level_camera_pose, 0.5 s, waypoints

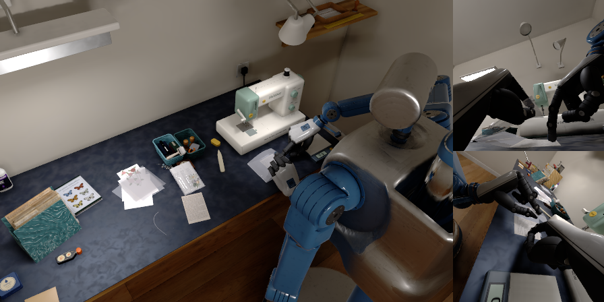R 381 1321 1313, -7 100 -1, -97 -7 -24, 0, tips 46 110 134, 41 157 172, 8 57 91, -14 53 84, -31 54 77. L 271 1247 1232, -36 7 93, 32 95 5, 0, tips 18 -53 177, 24 -71 178, 9 -64 89, -15 -61 79, -31 -60 72. Camera 1328, 2 70 71, 100 -3 0
R595830578493600499403493476000t500500500i500500500m500500500r500500500l500500500 L568812558464507593532595505000t500500500i500500500m500500500r500500500l500500500

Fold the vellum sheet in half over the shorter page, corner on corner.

R595831578494600499403494476000t501500500i500497501 L568812558464507593535594506000t504483495i503513496l501500501
